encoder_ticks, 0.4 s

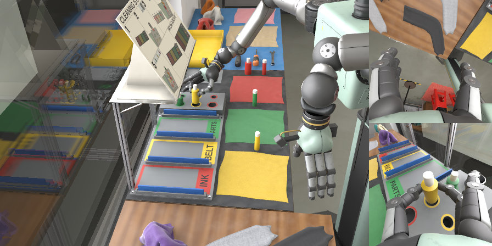R joints 84 84 -144 85 35 35 169, 507 -476 104, 71 60 -37, 64 -77 -1, 27, tips 0 -24 144, 23 83 143, 0 21 146, -23 78 145. L joints 2 131 8 123 -71 38 -138, 380 411 376, 0 0 -100, 0 -100 0, 126, tips 0 76 145, 23 -74 147, 0 -74 147, -23 -74 147. Torso joints 775. Base. Camera 765 1136 1097, -10 -81 -58, -98 17 -7
3009,3005,412,3018,2449,2446,3976,27,0,-24,144,23,83,143,0,21,146,-23,78,145,2066,3537,2138,3453,1236,2483,482,126,0,76,145,23,-74,147,0,-74,147,-23,-74,147,775,0,0,2048

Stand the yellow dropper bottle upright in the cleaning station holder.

2886,2975,493,2981,2514,2444,4008,13,0,-10,140,23,89,140,0,-1,138,-23,78,145,2066,3535,2137,3455,1237,2480,483,126,0,76,145,23,-74,147,0,-74,147,-23,-74,147,777,0,0,2048
